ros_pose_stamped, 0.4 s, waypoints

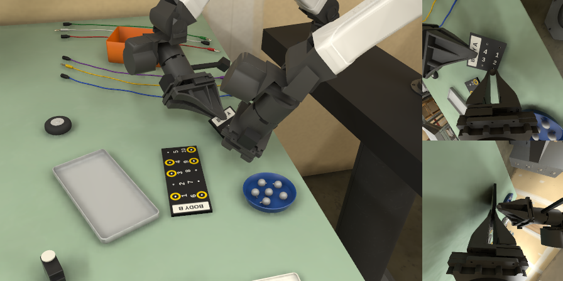R 449 -67 35, -16 85 -50, -25 46 85, 5. L 442 -5 32, 25 -46 -85, -70 52 -49, 12. Camera 776 644 563, -32 -73 -60, -93 38 3
right_pose: {position: {x: 0.4487, y: -0.0672, z: 0.0348}, orientation: {x: 0.149, y: -0.853, z: -0.500, w: 0.004}}
right_gripper: {position: 0.0053}
left_pose: {position: {x: 0.4416, y: -0.0053, z: 0.0320}, orientation: {x: -0.408, y: 0.872, z: -0.271, w: 0.017}}
left_gripper: {position: 0.0125}

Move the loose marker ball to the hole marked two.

right_pose: {position: {x: 0.4487, y: -0.0672, z: 0.0348}, orientation: {x: 0.150, y: -0.853, z: -0.500, w: 0.004}}
right_gripper: {position: 0.0000}
left_pose: {position: {x: 0.4399, y: -0.0064, z: 0.0325}, orientation: {x: -0.407, y: 0.872, z: -0.272, w: 0.012}}
left_gripper: {position: 0.0094}
